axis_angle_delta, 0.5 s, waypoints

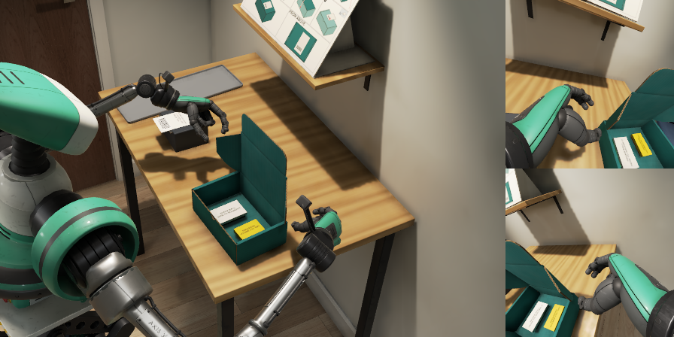R 549 -303 171, 13 79 -60, 98 -17 -2, 48, tips 15 16 124, 24 78 126, 6 79 125, -9 40 65, -21 39 59. L 589 97 170, -3 -79 -61, -100 2 2, 48, tips 15 -15 124, 24 -79 126, 6 -78 125, -10 -40 66, -22 -39 59. Base. Camera -249 -992 1255, 50 56 -66, 75 -66 2

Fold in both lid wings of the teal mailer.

right position: 2.2 1.6 -0.2; rotation: 0.16 -0.03 0.99 14.5; gripper: 4.8; thumb: 0.0 0.0 0.0; index: 0.0 0.0 0.0; middle: 0.0 0.1 0.0; ring: 0.0 0.0 -0.1; little: 0.1 0.0 0.0
left position: 1.8 -1.9 -0.2; rotation: -0.19 -0.01 -0.98 14.0; gripper: 4.8; thumb: 0.0 0.0 0.0; ring: 0.0 0.0 0.0; little: 0.0 0.0 0.0
base: 0.0 0.0 0.0
